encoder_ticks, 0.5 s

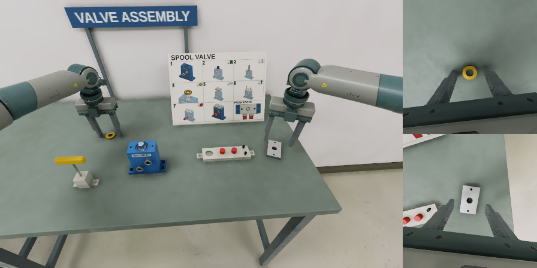R joints 89 55 -92 102 -91 87 -108, 600 -344 61, 0 0 -100, -42 -91 0, 80. L joints 85 35 -92 66 -92 84 -151, 748 316 16, 0 0 -100, -2 -100 0, 68. Torso joints 680. Camera 139 -9 559, 72 -7 -69, -10 -99 0
3064,2670,997,3211,1011,3039,820,80,3019,2447,1001,2794,1005,3002,333,68,680

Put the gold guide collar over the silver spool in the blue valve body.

3064,2670,997,3210,1011,3039,820,80,3019,2448,1001,2796,1005,3002,334,25,680
